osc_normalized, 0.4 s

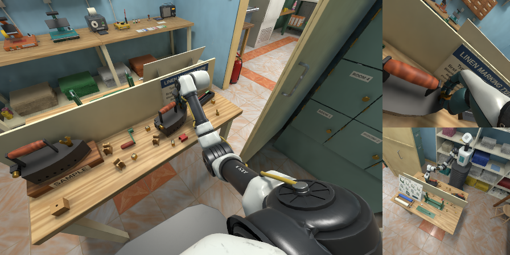R 632 -290 112, 6 1 -100, 99 15 6, 14, tips 14 32 124, 24 60 125, 7 61 126, -10 43 57, -22 41 51. Base. Head -29 47. Camera 78 -42 613, 57 -32 -75, -48 -88 1

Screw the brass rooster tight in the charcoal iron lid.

[0.027, 0.003, 0.033, -0.009, 0.040, 0.000, 0.25, 0.006, -0.070, 0.000, 0.000, 0.072, 0.000, -0.006, 0.066, 0.000, 0.001, -0.017, 0.037, 0.005, -0.008, 0.042, 0.000, 0.000, 0.000, 0.000, 0.000]
